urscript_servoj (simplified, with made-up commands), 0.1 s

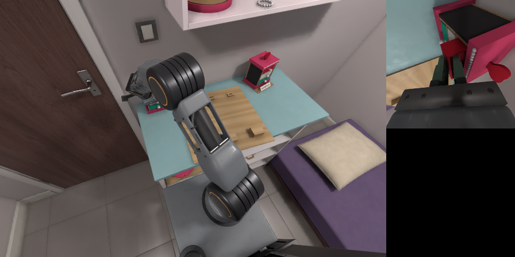R joints -19 40 91 -39 35 -44, 618 121 943, 43 -23 -87, 90 11 42, 14. Torso joints 521. Base. Camera 6 141 1536, 51 -20 -83, -37 -93 0
servoj([-0.3328, 0.6950, 1.5953, -0.6887, 0.6032, -0.7652])
rq_move(218)
set_torso([0.521])
set_base([0.000, 0.000, 0.0000])

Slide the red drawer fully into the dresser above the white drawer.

servoj([-0.3329, 0.6961, 1.5924, -0.6861, 0.6054, -0.7674])
